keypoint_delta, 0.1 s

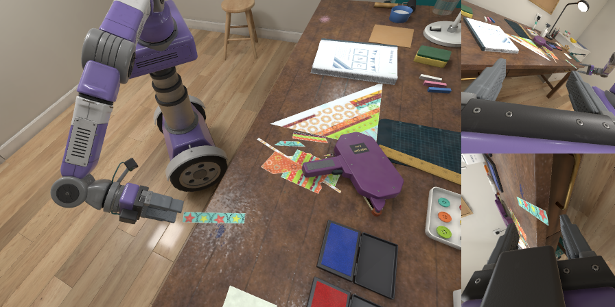R -192 537 238, 88 47 -8, -47 88 4, 66. L 25 346 1204, 39 7 -92, -86 -34 -39, 94. Camera 564, -8 80 60, 100 10 0

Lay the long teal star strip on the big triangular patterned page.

R522511498492512501506488499 L500500500
